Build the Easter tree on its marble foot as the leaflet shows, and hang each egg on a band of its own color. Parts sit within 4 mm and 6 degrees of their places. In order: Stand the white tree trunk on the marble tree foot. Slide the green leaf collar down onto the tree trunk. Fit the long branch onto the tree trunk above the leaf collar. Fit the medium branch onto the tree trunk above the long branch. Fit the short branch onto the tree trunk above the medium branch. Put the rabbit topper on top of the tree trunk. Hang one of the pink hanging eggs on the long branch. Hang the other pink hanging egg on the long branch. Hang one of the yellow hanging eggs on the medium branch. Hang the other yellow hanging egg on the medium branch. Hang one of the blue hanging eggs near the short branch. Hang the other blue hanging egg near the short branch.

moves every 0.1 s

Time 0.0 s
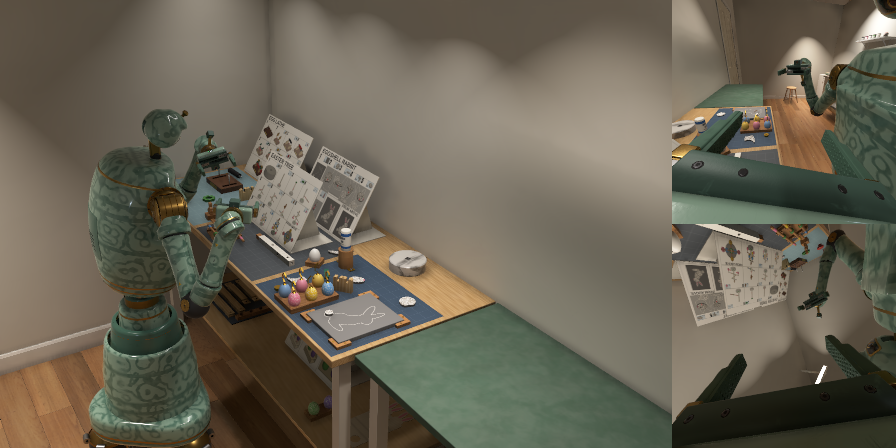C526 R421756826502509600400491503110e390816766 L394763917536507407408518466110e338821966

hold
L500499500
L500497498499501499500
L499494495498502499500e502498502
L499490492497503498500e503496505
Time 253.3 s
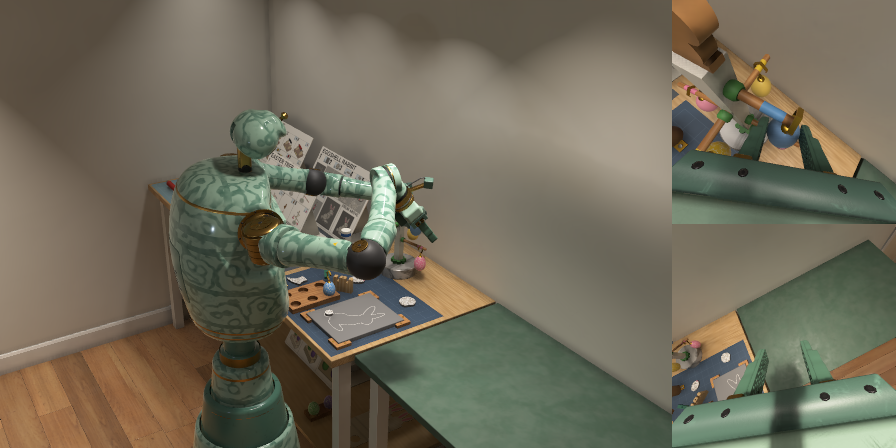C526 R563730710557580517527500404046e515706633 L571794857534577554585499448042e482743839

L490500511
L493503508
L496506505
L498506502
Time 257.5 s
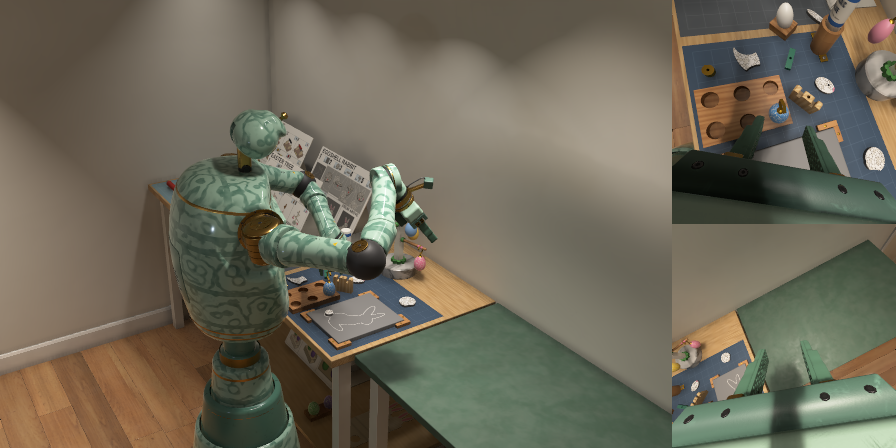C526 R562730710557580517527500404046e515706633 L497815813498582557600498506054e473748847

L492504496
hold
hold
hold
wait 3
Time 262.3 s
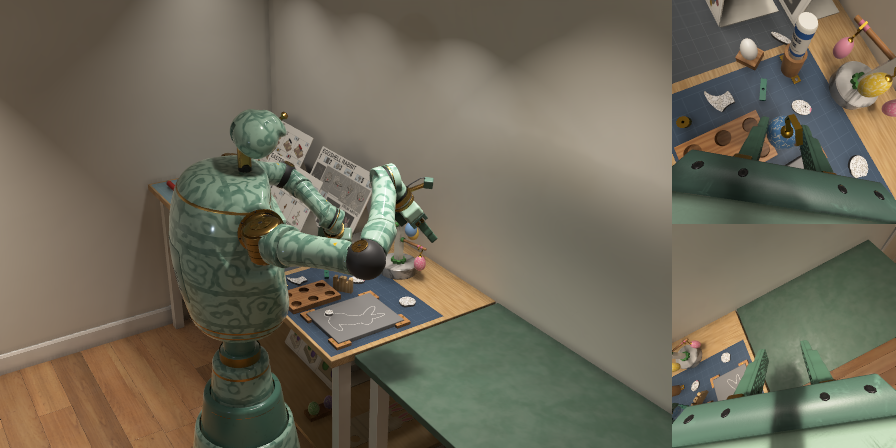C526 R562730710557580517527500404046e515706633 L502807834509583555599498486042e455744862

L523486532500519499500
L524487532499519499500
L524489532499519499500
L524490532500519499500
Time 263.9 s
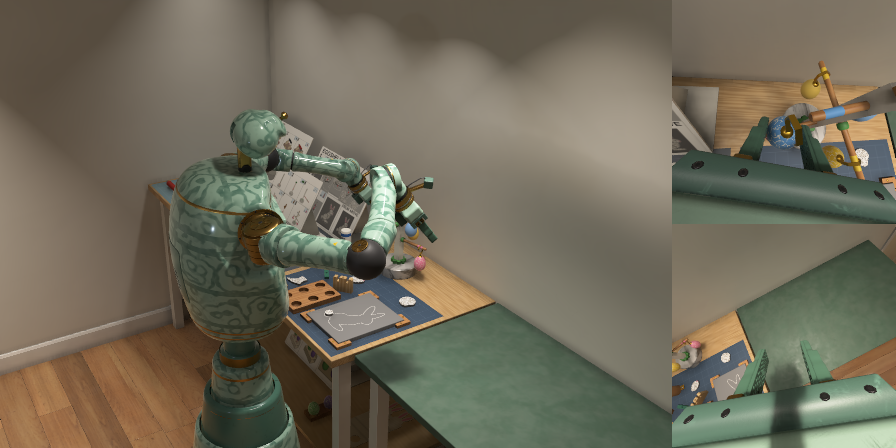C526 R563730710557580517527500404046e515706633 L542794887555582515529498404042e441734871

L504500503
hold
hold
hold
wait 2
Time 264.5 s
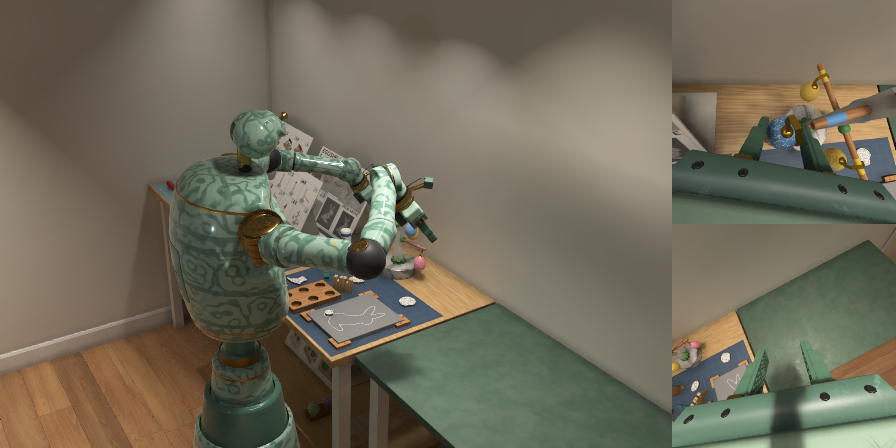C526 R562730710557580517527500404046e515706633 L543795888556582514527498404042e442734871

hold
L502503497500499501500
L504507494500498502500
L506507492501498502500
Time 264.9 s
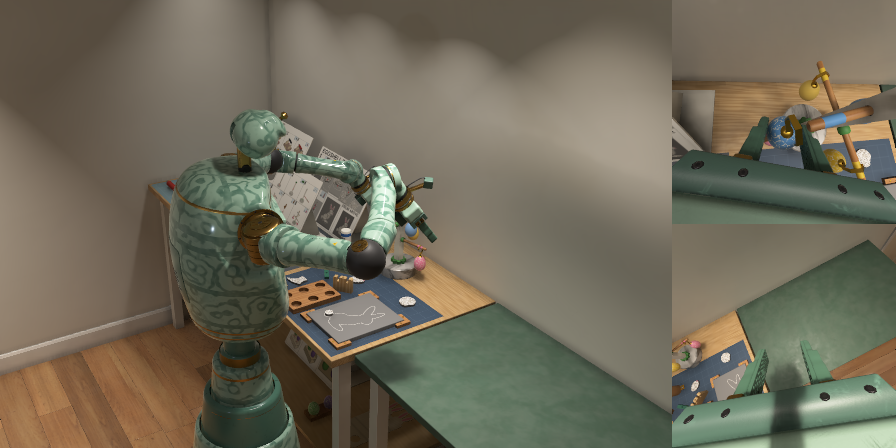C526 R562730710557580517527500404046e515706633 L544797887554583515529499404042e444735870

L507505491
L507503490500499501500
L508501489e510498497
L509500489
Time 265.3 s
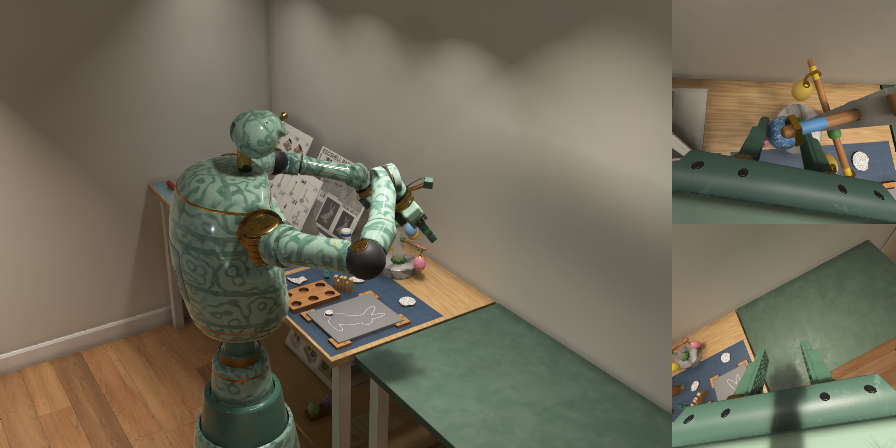C526 R562730710557580517527500404046e515706633 L547798883553583516530500405042e448736868

L508500490
L505503493
L502506497
L500506499
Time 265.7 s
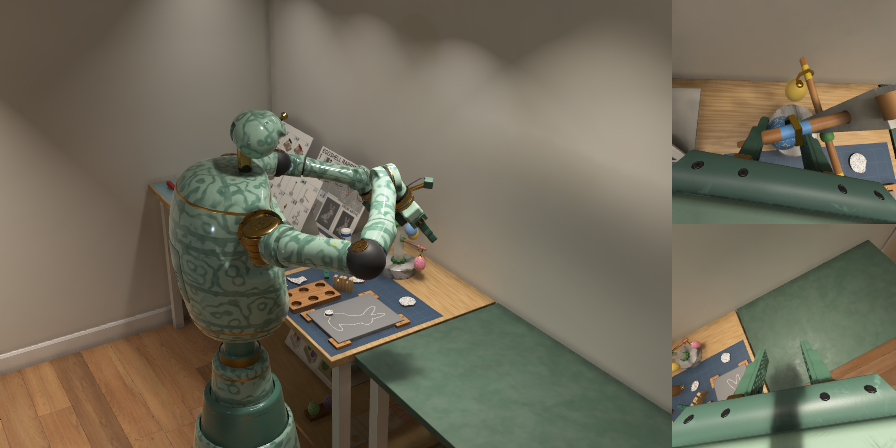C526 R562730710557580517527500404046e515706633 L550799880553583516530500405042e451736867

L500504500
hold
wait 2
L499502500500500500513
hold
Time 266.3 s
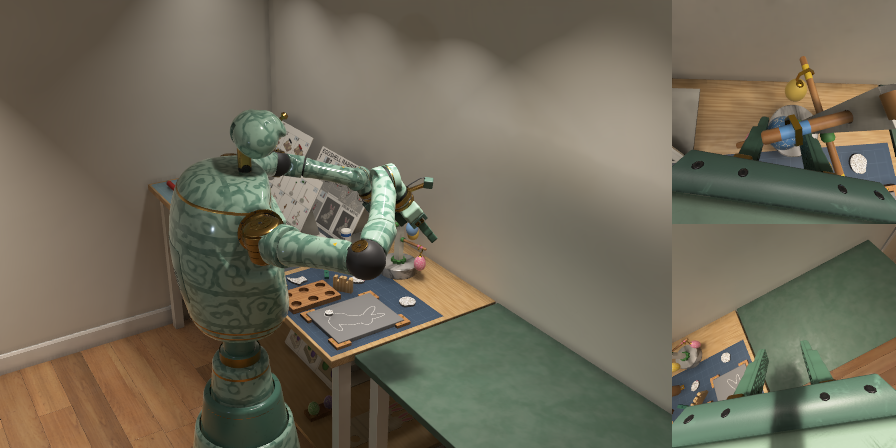C526 R562730710557580517527500404046e515706633 L550800880553583516530499405043e451737867

hold
hold
L498496499
L495492498
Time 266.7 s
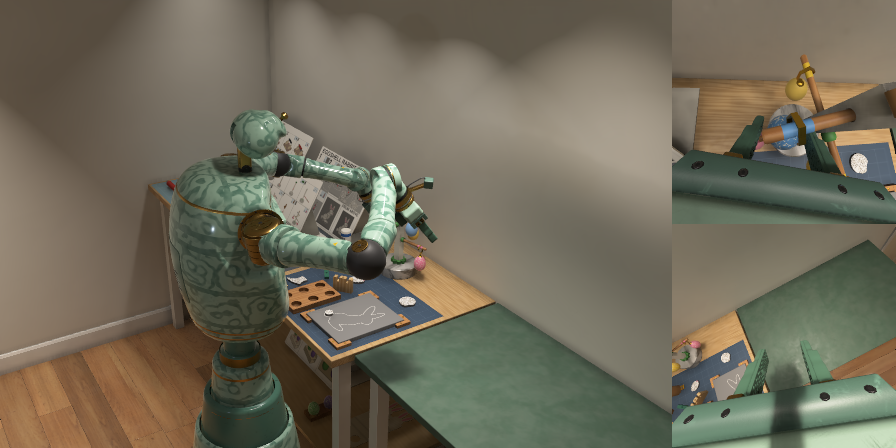C526 R563730710557580517527500404046e515706633 L550800880553583516530500405055e450737867

L490485498
L485478497
L481475495500500501500
L479474494
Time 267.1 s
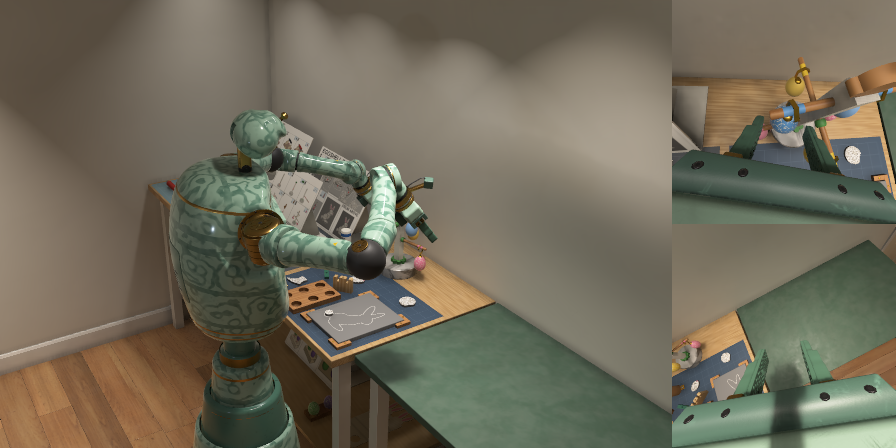C526 R563730710557580517527500404046e515706633 L545793879553583516530500405055e444733871

L478471490501499502500
L477464484503498503500
L477462482504498503500
L478465484505497502500
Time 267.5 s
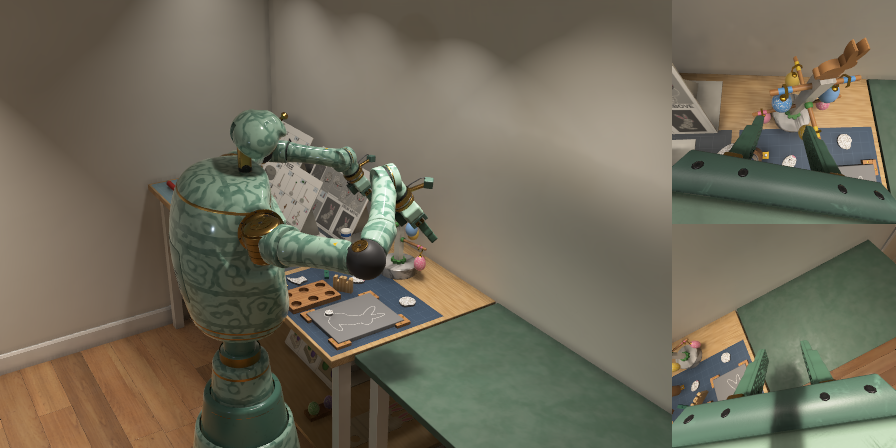C526 R563730710557580517527500404046e515706633 L534777872550584521532504405055e436726873

L481474488504497501500
L485485494502499500500
L490493498
L496497499500500500500
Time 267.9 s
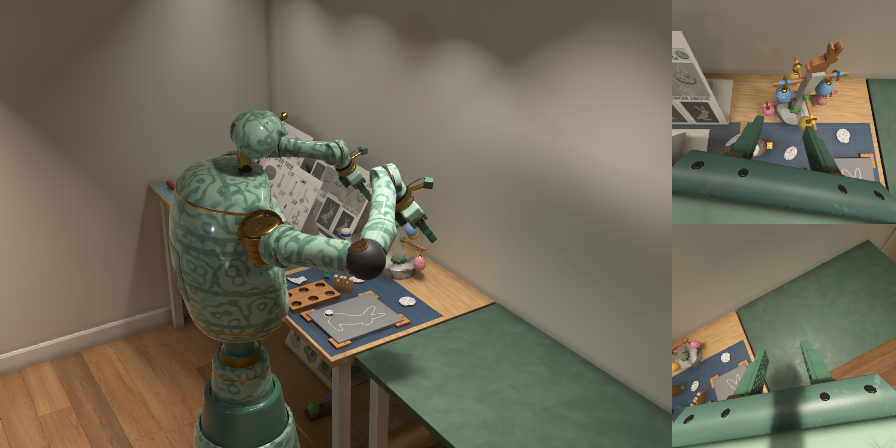C526 R562730710557580517527500404046e515706633 L528769869550583526535508407055e431723874

L499499500
hold
hold
hold
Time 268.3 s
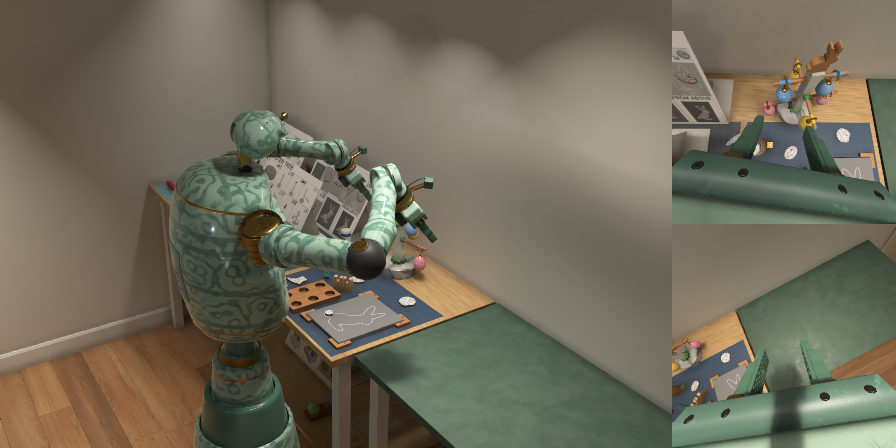C526 R563730710557580517527500404046e515706633 L528769869550583526535508407055e431723874

hold
hold
hold
hold
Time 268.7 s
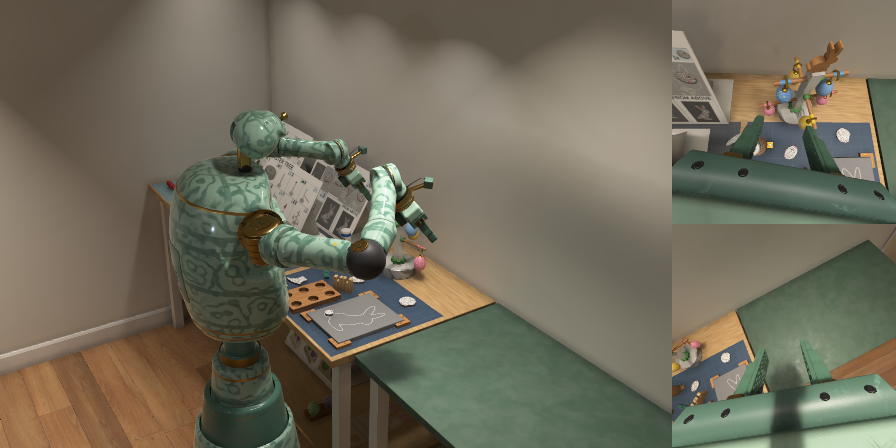C526 R562730710557580517527500404046e515706633 L528769869549583526535508407055e431723874

done
